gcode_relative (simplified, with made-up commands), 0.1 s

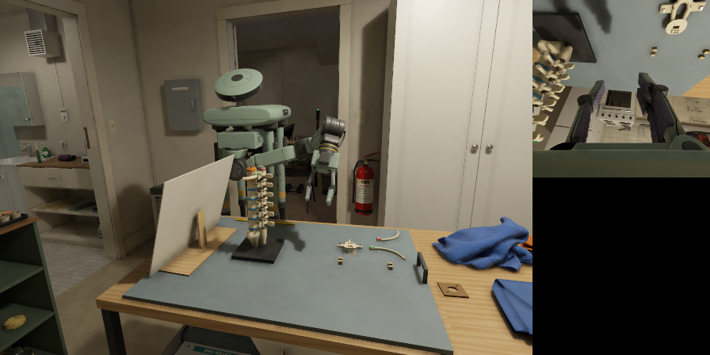R 693 454 1056, 55 -13 -83, 5 99 -12, 53. Base. Camera 1622 560 1355, -93 -28 -24, -27 96 -4

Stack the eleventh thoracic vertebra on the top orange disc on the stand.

G91 G1 X-1.5 Y17.0 Z-21.0 A1.1 B0.4 C2.6 S53.2
